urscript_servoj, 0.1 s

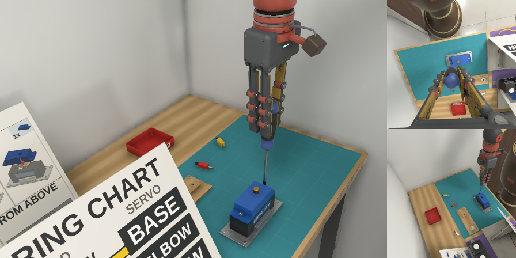R joints 2 1 34 108 0 38 12, 483 -12 222, 0 0 -100, 23 97 0, 32. Torso joints 269. Camera 238 565 613, 49 -68 -55, -83 -56 -5
servoj([0.0276, 0.0170, 0.5876, 1.8810, -0.0018, 0.6562, 0.2018])
rq_move(193)
set_torso([0.269])

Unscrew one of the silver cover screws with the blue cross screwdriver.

servoj([0.0287, 0.0206, 0.5878, 1.8770, 0.0005, 0.6582, 0.7047])
rq_move(212)
